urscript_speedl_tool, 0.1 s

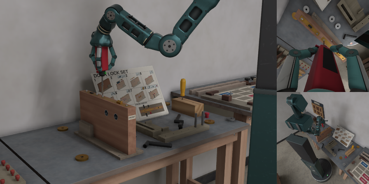R -161 246 1504, -3 100 1, 80 3 -60, 39, tips 0 -24 151, 27 16 151, -24 14 151. Base. Camera 592, 0 23 97, 100 0 0

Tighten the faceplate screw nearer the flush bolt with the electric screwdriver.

speedl(in_tool([0.001, 0.001, 0.029, 0.00, 0.00, 0.00]), a=5)
rq_move(214)
set_thumb([0.000, 0.000, 0.000])
set_index([0.000, 0.000, 0.000])
set_middle([0.000, 0.000, 0.000])
set_base([0.000, 0.000, 0.00])
